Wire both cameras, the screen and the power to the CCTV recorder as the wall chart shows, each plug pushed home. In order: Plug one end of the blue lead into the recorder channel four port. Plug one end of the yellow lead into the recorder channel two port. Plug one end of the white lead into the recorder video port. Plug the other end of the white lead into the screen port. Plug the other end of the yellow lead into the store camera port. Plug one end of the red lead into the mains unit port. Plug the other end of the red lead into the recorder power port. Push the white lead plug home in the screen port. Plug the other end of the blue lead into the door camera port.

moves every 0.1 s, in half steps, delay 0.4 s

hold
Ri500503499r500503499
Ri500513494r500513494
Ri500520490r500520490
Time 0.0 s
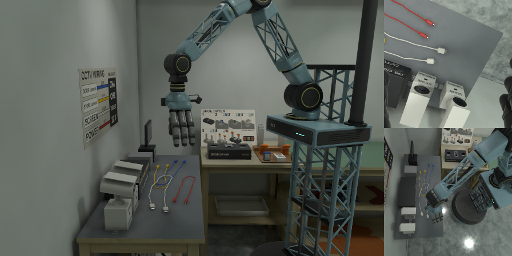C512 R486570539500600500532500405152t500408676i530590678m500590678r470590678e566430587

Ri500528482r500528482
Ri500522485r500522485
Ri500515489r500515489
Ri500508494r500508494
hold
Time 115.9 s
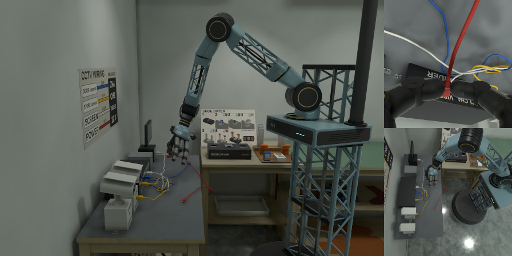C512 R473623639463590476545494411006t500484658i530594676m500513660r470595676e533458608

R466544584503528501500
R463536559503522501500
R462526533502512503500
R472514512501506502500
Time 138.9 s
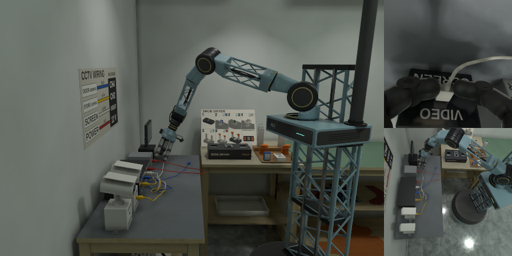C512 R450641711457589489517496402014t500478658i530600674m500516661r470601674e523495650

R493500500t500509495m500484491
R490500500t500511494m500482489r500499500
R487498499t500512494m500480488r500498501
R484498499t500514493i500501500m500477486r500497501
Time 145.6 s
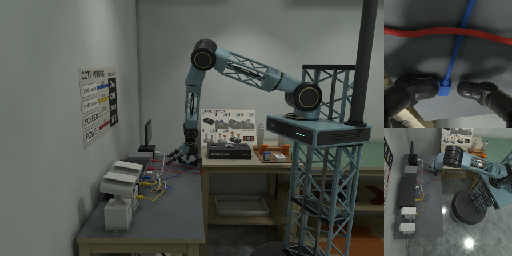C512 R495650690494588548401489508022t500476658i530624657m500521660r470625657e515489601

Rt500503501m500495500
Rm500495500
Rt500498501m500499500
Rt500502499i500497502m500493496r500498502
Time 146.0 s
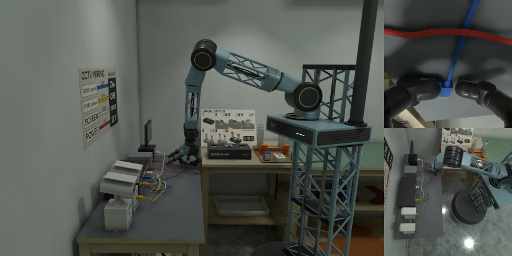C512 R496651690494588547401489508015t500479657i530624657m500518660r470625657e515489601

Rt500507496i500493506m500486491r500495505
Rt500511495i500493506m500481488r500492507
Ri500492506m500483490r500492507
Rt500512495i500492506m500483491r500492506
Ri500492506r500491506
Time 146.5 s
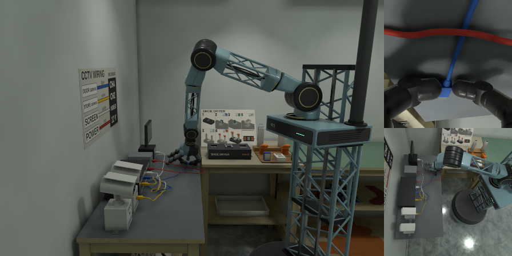C512 R495651690494588547401489508011t500480656i530623658m500515659r470624658e515489601

R500502500i500492505m500482491r500493505
R500498500i500492505r500492505
R502492499i500492505m500482490r500492505
R502482499i500492505
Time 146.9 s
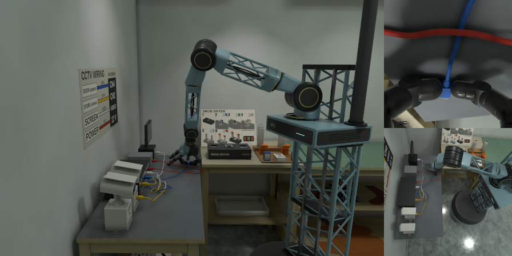C512 R495651690494588547401489508009t500481656i530617663m500513658r470614666e515489601

R501474497i500492505r500495503
R498472497t500510494i500492505m500484491r500496502
R499476498t500507497i500492505m500489495r500496502
R500484500t500505498i500491504m500493497
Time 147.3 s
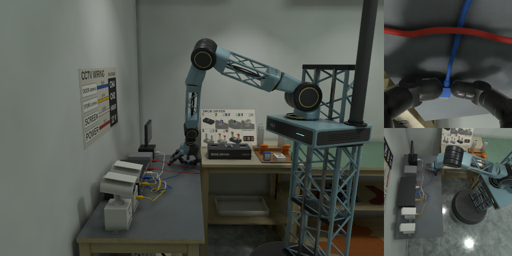C512 R495650690494588547401488508009t500481657i530611667m500513659r470605672e515488601

R500490500i500492504r500497501
Rt500505497
Rr500498501
Rr500497501
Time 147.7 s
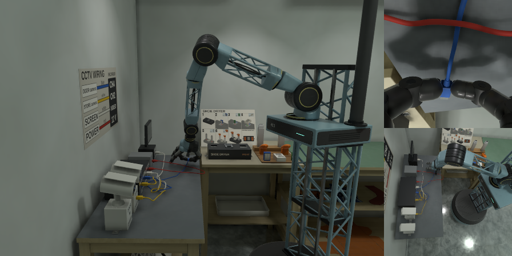C512 R495644690494588548401489508009t500481657i530601673m500513660r470600674e517484601

hold
hold
hold
R499500498
hold
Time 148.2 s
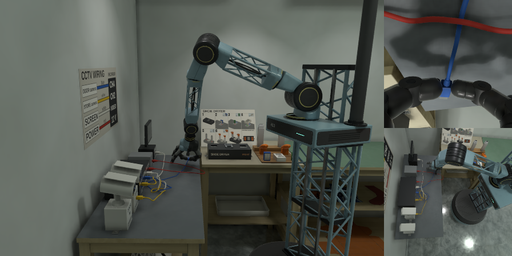C512 R495644690494588548401489508010t500481657i530594676m500514660r470595676e518483601

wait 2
R503496498
R509490492500498500500
R524474479500494500500
R539460466500490500500
R552446452500488500500
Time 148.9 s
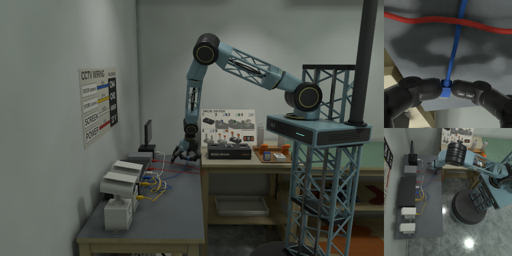C512 R495644690494588548401489508010t500481657i530594676m500514660r470594676e518483601

R557440446501486497500t500506496m500492496
R553442439501484497500t500508496m500490495
R546452432501482497500t500509495m500488494
R531466418501476497500t500510494m500486492
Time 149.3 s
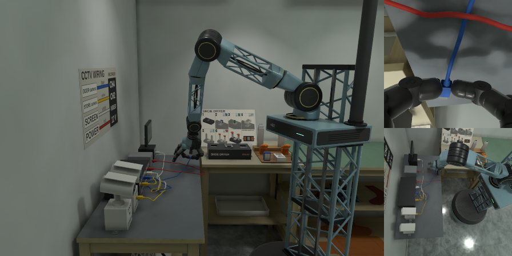C512 R499639686492588547401489504010t500481657i530594676m500514660r470594676e520477596

R518478407501474497500t500511493m500484491
R510486401501472497500t500512493m500482490
R507488398499470496500e540490409
R507490398499470496500t500510494i500499500m500485493r500499500e544490412
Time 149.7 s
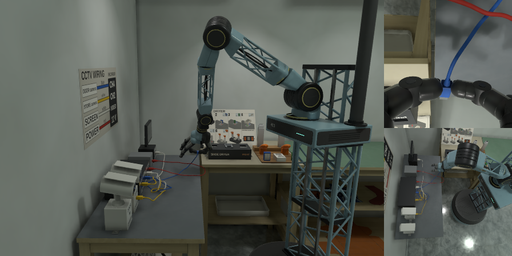C512 R510627673487588546401489492009t500481657i530594676m500514660r470594676e529466584

R507490398499470498500t500508495m500489495
R507490398499470498500t500508496m500490496
R506488399501470497500t500507497m500492497
R503490398501470497500t500508496i500501500m500489496r500501500
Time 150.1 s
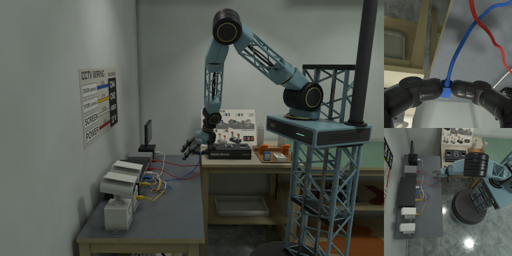C512 R513623652479588543404491472009t500482657i530594676m500513660r470594676e537462565

R501494400501470497500t500507496m500491496
R497498400499468498500m500490495
R494502400501466497500m500491496
R491506399501466497500m500490495
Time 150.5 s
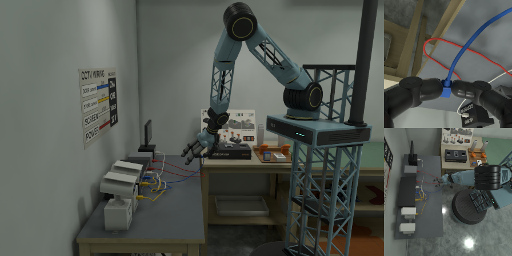C512 R514621631472588537413493452009t500481657i530593677m500514660r470593676e548459548

R488508399502466499500m500491496
R487508400500466500500t500508495m500489494
R486506398499466498500t500507496m500491496
R487506400501464497500m500490495
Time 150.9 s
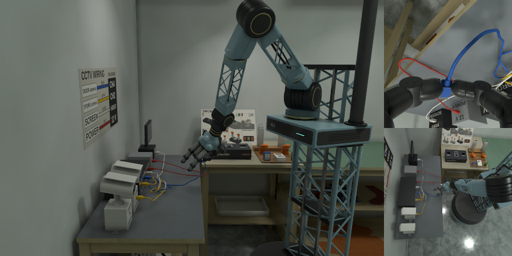C512 R513620609466589531426495433009t500481657i530594676m500514661r470594676e559458535

R487506400502464499500
R488506399502466499500m500491496
R486506398500466500500t500508496m500489495
R485506401499466498500t500507496m500490496
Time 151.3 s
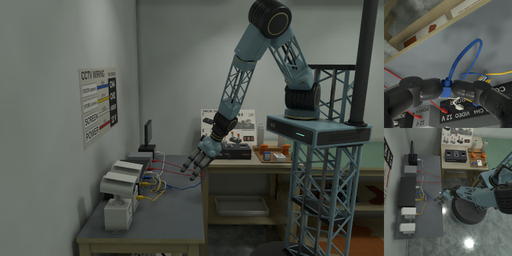C512 R510622588460589522445496417009t500482657i530594677m500514661r470594676e569459525

R485508401501466497500t500509495m500488494e527506479
R481508406502468499500t500510494m500486492e521508481
R473510414500472500500t500511493m500484491e505508489
R457512427500478500500t500512493m500482490
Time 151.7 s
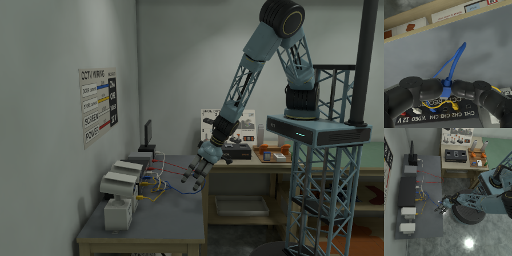C512 R507623566457589513467498406009t500482657i530594677m500514661r470594676e578460518

R445516438500484500500t500513492m500480489
R440516444500488500500
R436518449498490501500
R434518451497490499500
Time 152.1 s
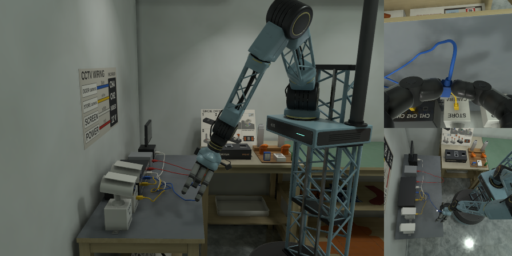C512 R503625546456590504489500401009t500482657i530594677m500514660r470594676e582461514

R436520449499492498500
R434518451500492500500
R436520449498492501500
R436522449498494501500
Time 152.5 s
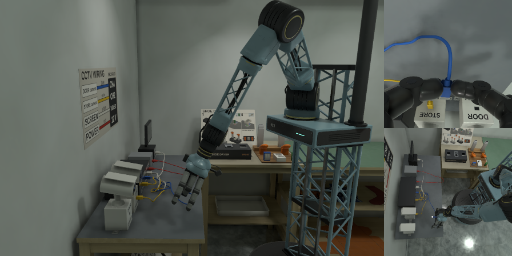C512 R493628535456590501498501400008t500482657i530594677m500513660r470594676e574464516

R437524451498494501500
R438522456500494500500
R443520464
R451516478498498501500
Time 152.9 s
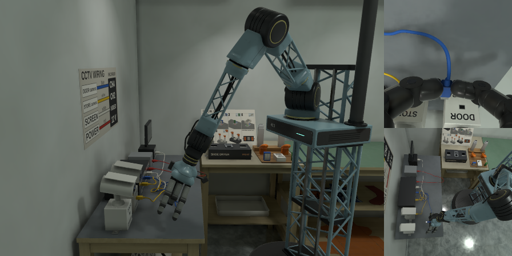C512 R477633523456590498505501400008t500482657i530594677m500513660r470594676e563469521

R463512489
R476506497
R487502499t500510493i500499500m500486493r500499500
Rt500507496i500498501m500492497r500498501
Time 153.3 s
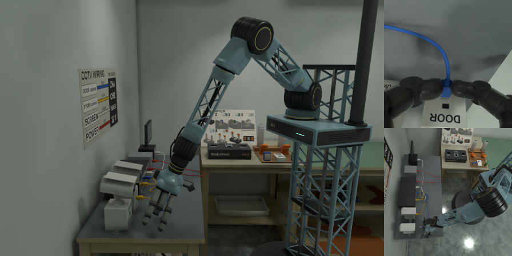C512 R464638514457590497508501400008t500482657i530594677m500513660r470594676e552475526

Ri500499500r500499500
hold
Ri500501500r500501500
hold
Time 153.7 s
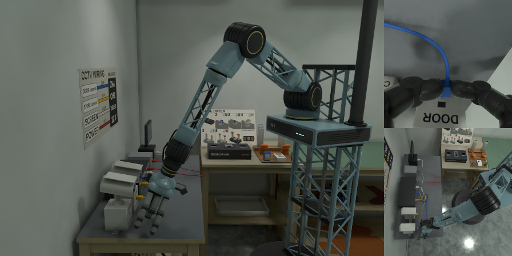C512 R459640512456590497509501400009t500482657i530594677m500513660r470594677e548478529

hold
hold
R501500502
hold
hold
